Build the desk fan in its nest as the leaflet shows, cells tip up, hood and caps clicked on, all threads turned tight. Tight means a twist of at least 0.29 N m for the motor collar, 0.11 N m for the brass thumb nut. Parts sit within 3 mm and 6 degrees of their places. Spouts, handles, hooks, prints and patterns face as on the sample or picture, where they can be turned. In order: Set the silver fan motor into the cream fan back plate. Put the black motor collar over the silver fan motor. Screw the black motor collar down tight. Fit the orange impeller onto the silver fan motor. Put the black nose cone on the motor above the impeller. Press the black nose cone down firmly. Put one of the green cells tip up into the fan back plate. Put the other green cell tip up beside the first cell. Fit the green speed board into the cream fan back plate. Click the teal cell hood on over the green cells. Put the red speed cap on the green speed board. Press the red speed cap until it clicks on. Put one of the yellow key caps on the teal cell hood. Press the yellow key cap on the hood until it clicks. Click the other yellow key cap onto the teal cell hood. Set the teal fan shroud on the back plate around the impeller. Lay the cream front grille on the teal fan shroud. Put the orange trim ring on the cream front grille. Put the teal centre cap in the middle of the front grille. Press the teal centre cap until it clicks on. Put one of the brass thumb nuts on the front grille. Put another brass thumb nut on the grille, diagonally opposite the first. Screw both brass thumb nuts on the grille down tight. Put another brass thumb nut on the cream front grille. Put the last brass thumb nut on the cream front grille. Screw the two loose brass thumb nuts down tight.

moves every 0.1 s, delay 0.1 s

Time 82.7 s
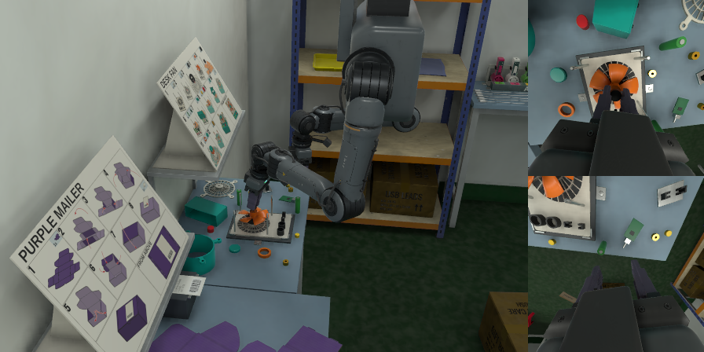C531 R530751672500600500482500598054e618697688 L488762643481598509543500590021e552706565

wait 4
L499501500
L499504500501500500500
L500505500
L501506500
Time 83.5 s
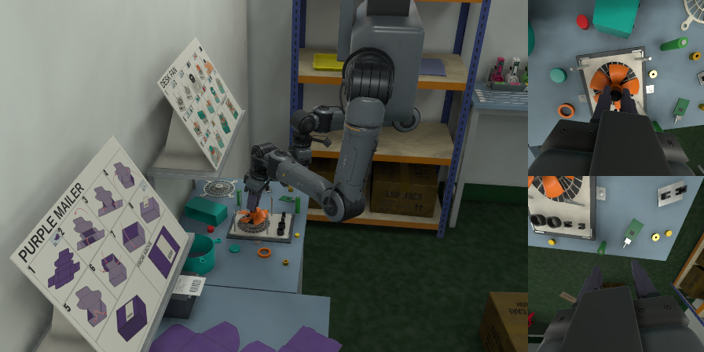C531 R530751672500600500482500598054e618697688 L487763643481598509543500590021e553706565

L500506500
hold
L500501500
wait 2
L500501500500500500510
L500501500500500500507
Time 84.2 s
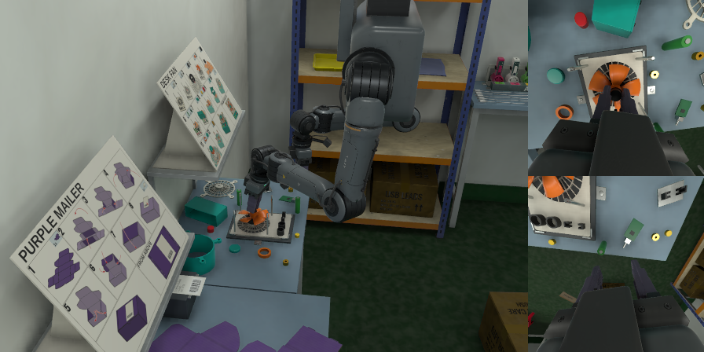C531 R530751672500600500482500598054e618697688 L487764643481598509543500590021e553706565

hold
hold
hold
hold
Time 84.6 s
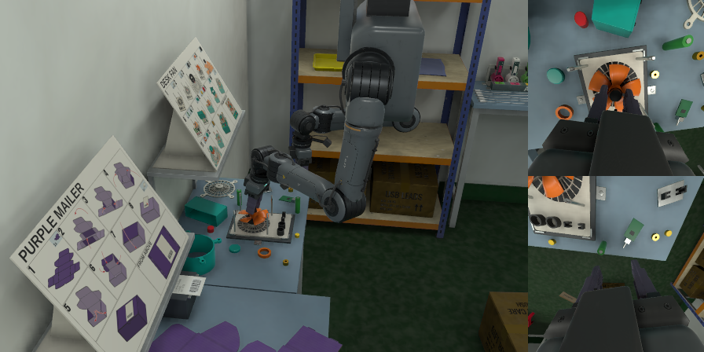C531 R530751672500600500482500598054e618697688 L487765643481598509543500590028e553706565

L500496500
L500489500
L501488501499500499500
L502494503498500496500
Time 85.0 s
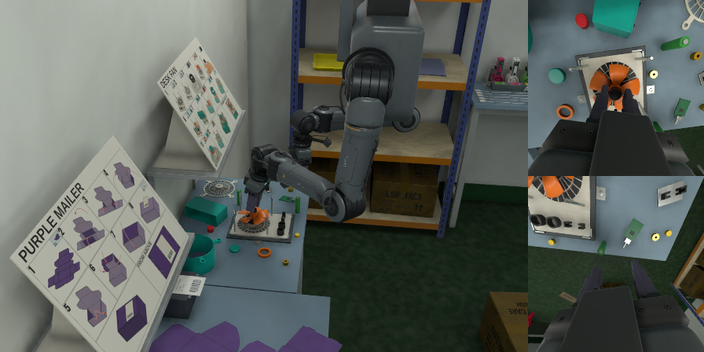C531 R530751672500600500482500598054e618697688 L488761643481598509543500590028e552706566

L503499506496500493500
L505502508495500490500
L505501508495500490500
L504500506496500492500
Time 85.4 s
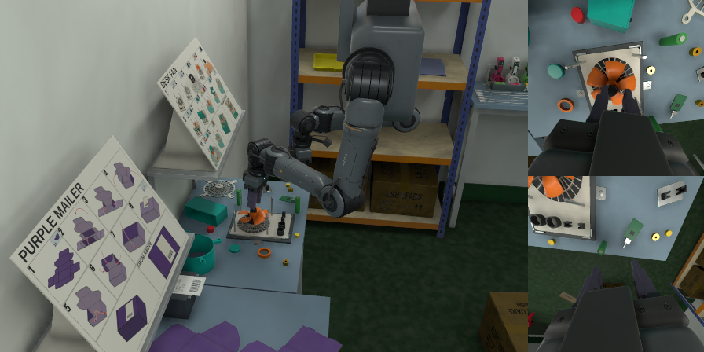C531 R530751672500600500482500598054e618697688 L489761645493600504543500590028e551705576

L502502503497500495500
L501506501
L500508500
L500509500
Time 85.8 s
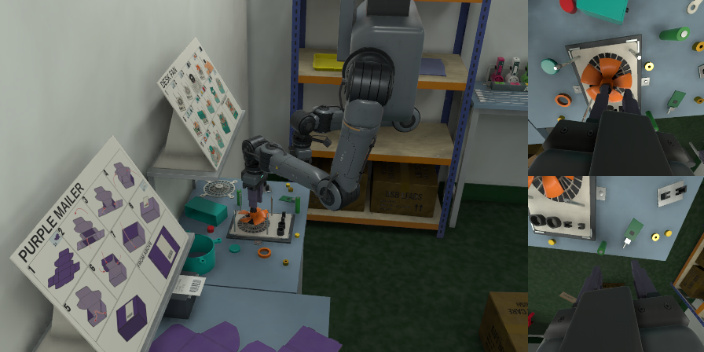C531 R530751672500600500482500598054e618697688 L490762647500600500543500590028e550705579

L500513500
L500516500
L500518499
hold
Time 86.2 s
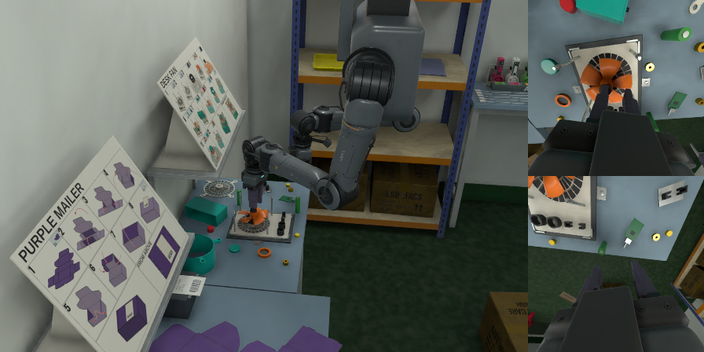C531 R530751672500600500482500598054e618697688 L490763647499600499543502590028e549704579

L501514499502501499500
L501506499
L500503500
L500502500
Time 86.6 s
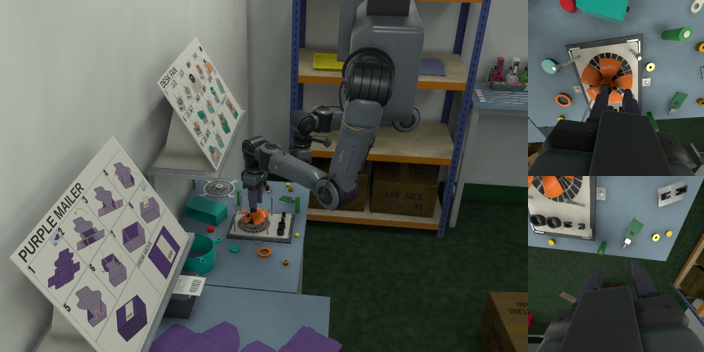C531 R530751672500600500482500598054e618697688 L490762647500600498543502590028e549705579

hold
hold
hold
R500500500500500500493 L500500500
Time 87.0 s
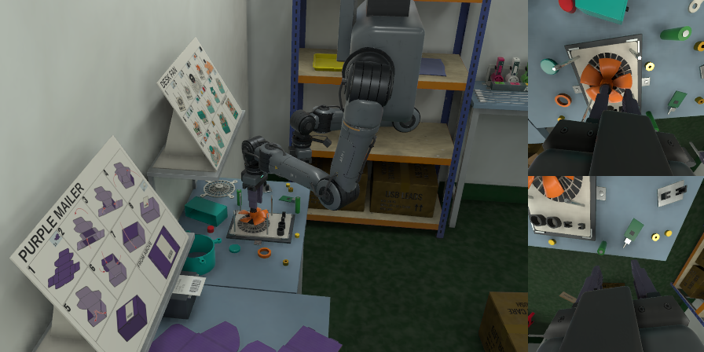C531 R530751672500600500482500598054e618697688 L490762647500600500543500590028e550705579

L500497500
R500495500 L500492500
R499493498 L500486499
R497503490 L500477492500500501500
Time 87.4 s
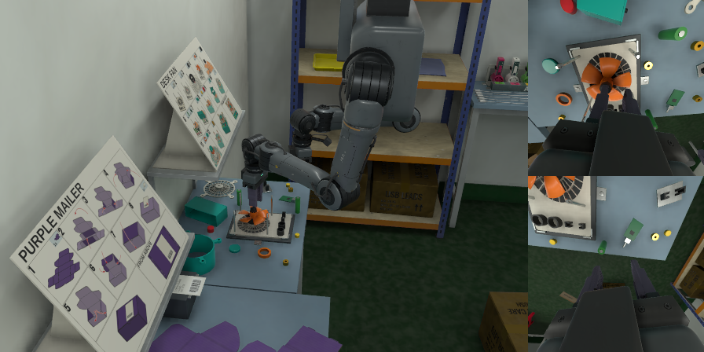C531 R530749672500600500482500598047e618697687 L490759647500600500544500590028e550705579

R494516483500500500493 L499470483501499503500
R493525482 L498475468502498504500
R495528485500500500493 L497483456502498506500
R498522492 L497488450503499507500
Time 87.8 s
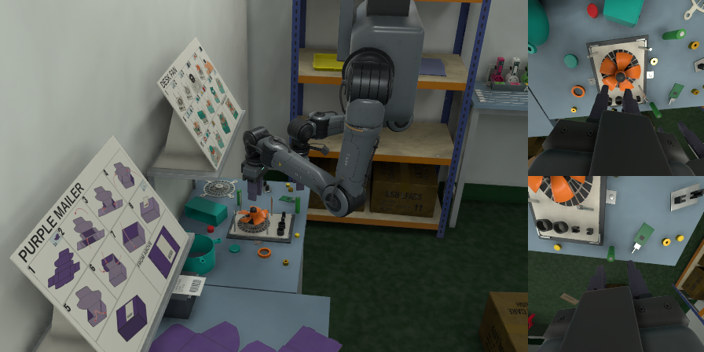C531 R527759665500600500482500598033e611700695 L489748634493600503542500591028e556706568

R500515497499500500494 L497489449503498507500
R500510499 L498490450503498506500
R500507500 L498490451502498506500
R500503500 L498489455502499505500
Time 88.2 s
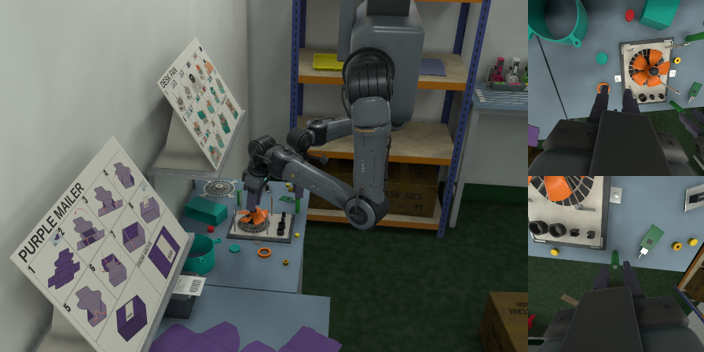C531 R527764664500600500482500598027e610700697 L489743611483598507539500592028e571705556

R500501500 L497488461501499503500
L499491473
L499495484500500501500e511499506
L499498492e506499505
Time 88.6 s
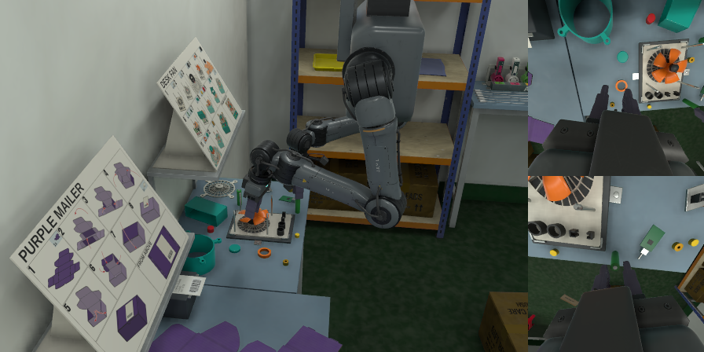C531 R527764664500600500482500598027e610700697 L488739598480598508539500592028e580704559

hold
hold
L500500501
R500501500
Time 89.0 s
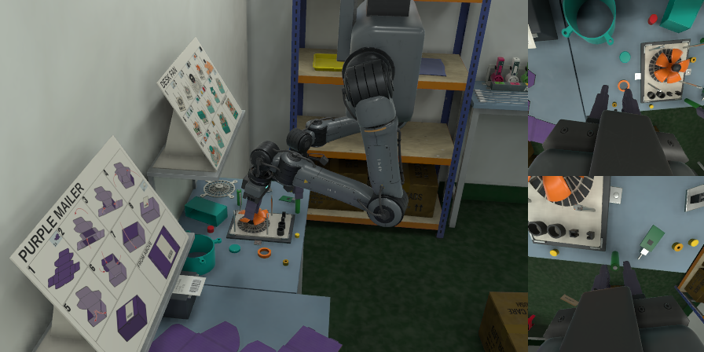C531 R527764664500600500482500598027e610700697 L488739598480598508539500592028e581704559

R501502499
R501504498
R500508499
R500512500
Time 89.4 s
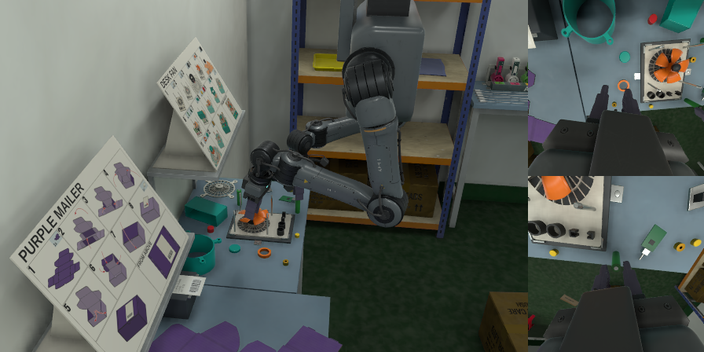C531 R528766664500600500482500598027e609700699 L488739598480598508539500592028e581704559

R500513500
R500512500
R500508500
hold
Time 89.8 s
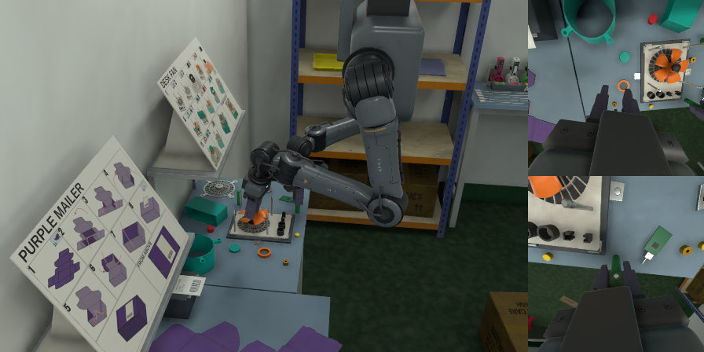C531 R528772664500600500482500598027e607701701 L488739598480598508539500592028e581704559

R500501500
hold
hold
hold
R500500499501500500493
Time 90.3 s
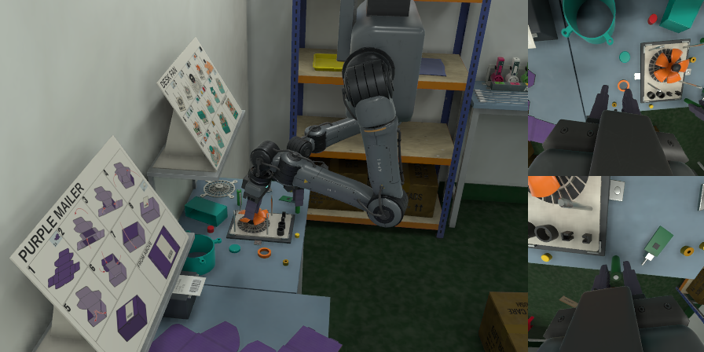C531 R528772664500600500482500598027e607701701 L488739598480598508539500592028e581704559

hold
R499500500500500500500
hold
R500500500500500500493
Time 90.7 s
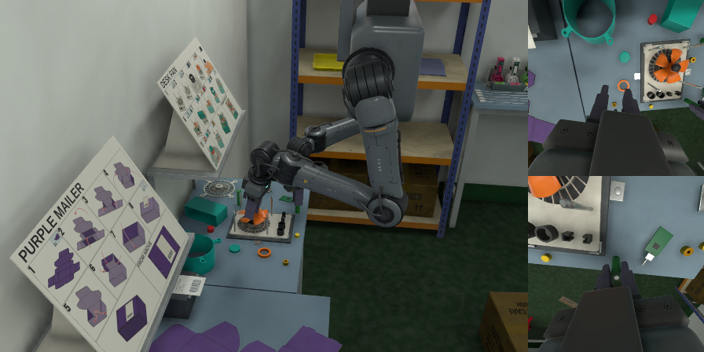C531 R527772664500600500482500598020e607701702 L488739598480598508539500592028e581704559

hold
R500500501500500500493
hold
R500497500
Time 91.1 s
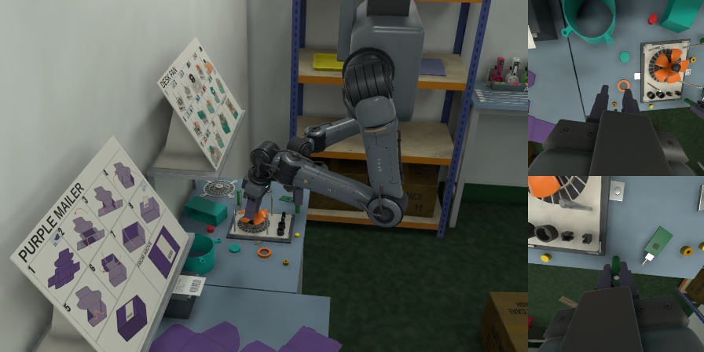C531 R527772664500600500482500598016e607701702 L488739598480598508539500592028e581704559

R500492500
R499483497
R496474492
R490472482
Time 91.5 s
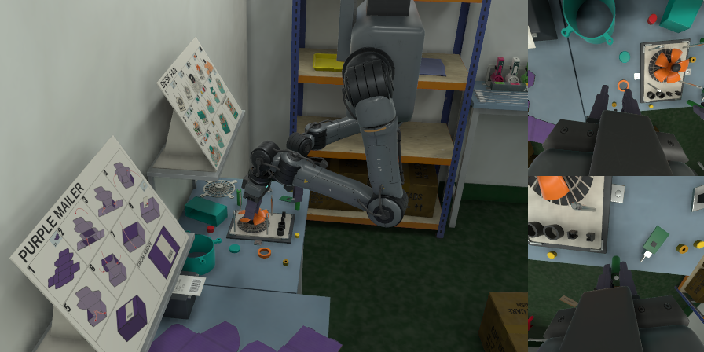C531 R527764662500600500482500598016e608701698 L488739598480598508539500592028e581704559

R483476470
R479480462
R477483460e467509478
R478491462
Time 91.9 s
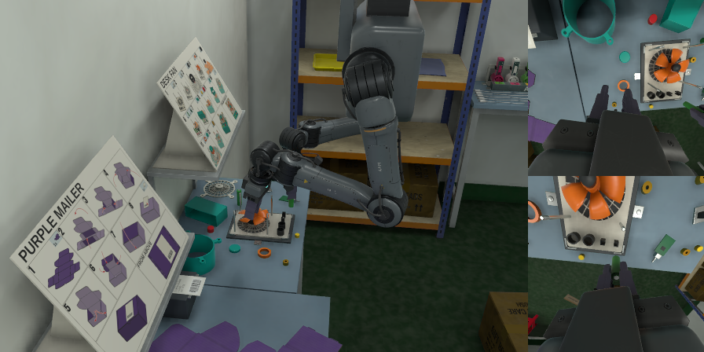C531 R518755647500600501482500598016e596705691 L488739598480598508539500592028e581704559

R481502466
R487510476
R494514489
R499514497
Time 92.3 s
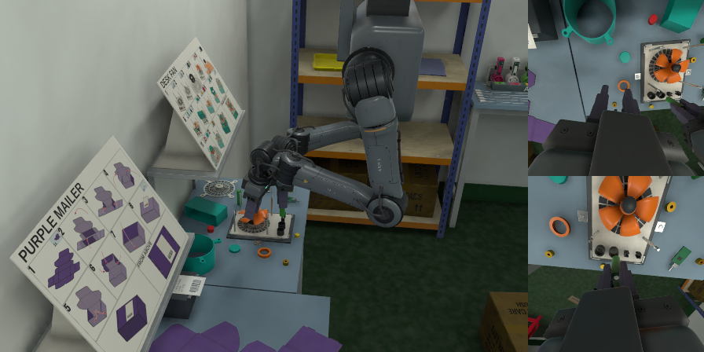C531 R512758636500600501482500598016e585706687 L488739598480598508539500592028e581704559

R501511500
R500506500
R499505500
R500504501
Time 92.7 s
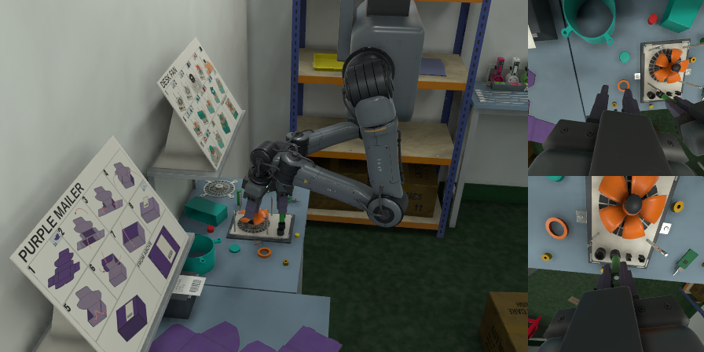C531 R512762636500600500482500598016e585706688 L488739598480598508539500592028e581704559

hold
R500500500
hold
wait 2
R500500499
